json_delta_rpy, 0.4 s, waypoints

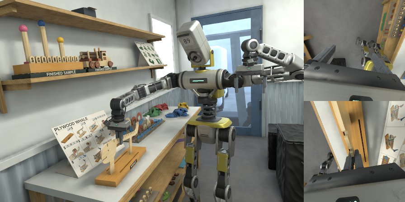R 598 -237 161, -1 -9 -100, 32 -95 8, 6. L 246 329 391, 0 0 -100, 0 -100 0, 110. Base. Camera 1288 555 553, -77 -61 -18, -61 79 -9

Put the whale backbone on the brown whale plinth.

{"right": {"position": {"x": 5.0, "y": -10.4, "z": -21.9}, "rotation": {"roll": 3.6, "pitch": 1.6, "yaw": 0.1}, "grip": 0.00}, "left": {"position": {"x": 3.6, "y": -0.9, "z": -0.5}, "rotation": {"roll": 0.0, "pitch": 0.2, "yaw": -0.1}}, "base": {"forward": 0.1, "left": 0.0, "turn_left": 0.0}}
